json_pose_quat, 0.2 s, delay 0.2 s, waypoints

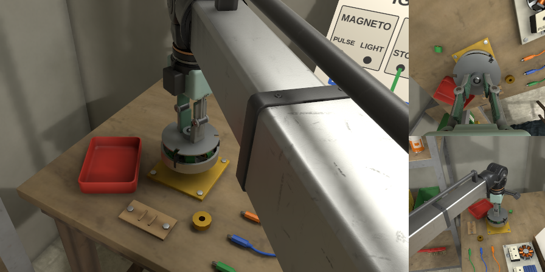R 569 -640 104, 0 0 -100, -90 44 0, 25. Base. Camera 363 -194 481, 29 -72 -62, -91 -41 5
{"arm": {"position": [0.569, -0.640, 0.104], "rotation": [0.000, 0.529, -0.849, 0.002], "gripper": 0.025}, "base": [0.000, 0.000, 0.000]}

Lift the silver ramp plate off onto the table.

{"arm": {"position": [0.565, -0.660, 0.143], "rotation": [0.002, 0.528, -0.849, -0.002], "gripper": 0.015}, "base": [-0.001, 0.000, 0.000]}
